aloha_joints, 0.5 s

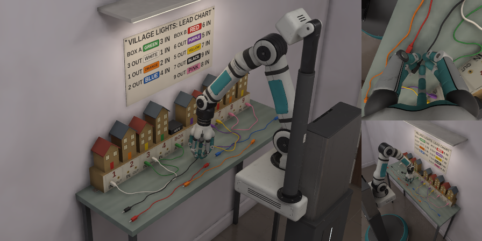R joints -5 15 129 13 36 13, 458 70 910, 0 13 -99, 95 -30 -4, 18, tips 0 -16 146, 16 -5 146, 9 13 147, -10 16 148, -18 -7 148. Torso joints 666. Base. Camera -800 1597 2229, 58 -64 -50, -74 -67 1
[-0.093, 0.263, 2.251, 0.219, 0.624, 0.219, 0.11, 0.000, -0.016, 0.146, 0.016, -0.005, 0.146, 0.009, 0.013, 0.147, -0.010, 0.016, 0.148, -0.018, -0.007, 0.148, 0.666, 0.000, 0.000, 0.000]

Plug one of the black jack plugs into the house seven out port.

[-0.042, 0.257, 2.234, 0.209, 0.658, 0.153, 0.10, 0.000, -0.016, 0.146, 0.016, -0.005, 0.146, 0.010, 0.013, 0.147, -0.011, 0.008, 0.145, -0.014, 0.000, 0.145, 0.667, 0.000, 0.000, 0.000]
